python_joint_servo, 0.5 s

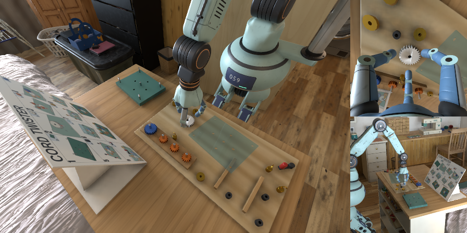R joints 5 30 114 1 28 -89, 428 -40 845, 0 0 -100, 13 99 0, 62, tips 0 -38 147, 34 19 146, -34 20 147. Torso joints 270. Base. Camera 741 173 1306, -47 -42 -78, -64 76 -2
arm.servo_j([0.088, 0.529, 1.988, 0.024, 0.481, -1.548])
arm.gripper.move(0.062)
arm.move_thumb(0.000, -0.038, 0.147)
arm.move_index(0.034, 0.019, 0.146)
arm.move_middle(-0.034, 0.020, 0.147)
torso.move(0.270)
base.move(0.000, 0.000, 0.000)

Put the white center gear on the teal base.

arm.servo_j([0.088, 0.557, 1.986, 0.025, 0.453, -1.549])
arm.gripper.move(0.061)
arm.move_thumb(0.000, -0.039, 0.147)
